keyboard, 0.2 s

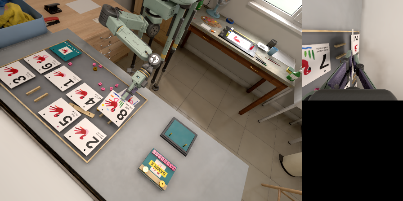R 29 641 436, -51 51 -70, -29 -86 -41, 1. Base. Camera 1554, 21 80 55, 97 -26 0

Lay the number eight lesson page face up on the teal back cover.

> d46 r2 s9 k1 x1
